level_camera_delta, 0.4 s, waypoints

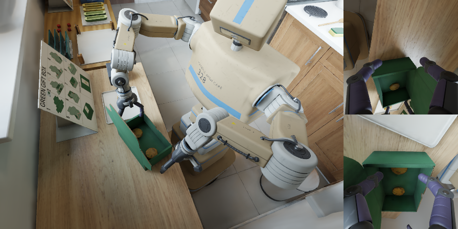R -130 762 493, 13 98 -17, 79 0 61, 71, tips 0 -44 146, 0 44 147. L 52 729 264, -31 95 -7, -71 -28 -64, 76, tips 0 47 146, 0 -46 147. Base. Camera 1608, 6 82 57, 100 -7 0

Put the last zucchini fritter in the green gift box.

R434497641497520498499t500499500i500499500 L499500501500500500500t500499500i500500500 B500500500
